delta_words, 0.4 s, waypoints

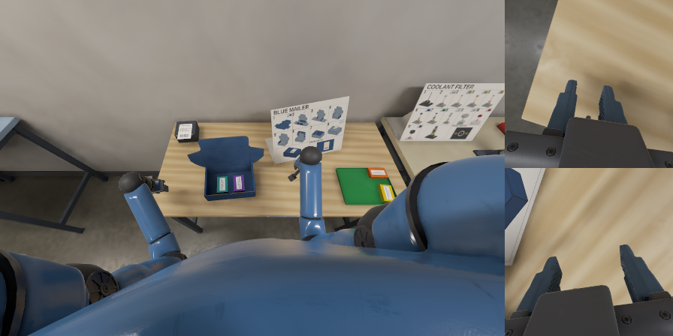R 254 723 393, 19 95 23, 77 1 -64, 74. L -431 749 310, -6 96 28, 98 0 20, 30. Base. Head -10 60. Camera 826, 0 87 50, 100 0 0

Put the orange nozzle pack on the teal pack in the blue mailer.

R right 149 down 12 away 15 cw 19 tipright 1 L right 0 B500500500 E501500
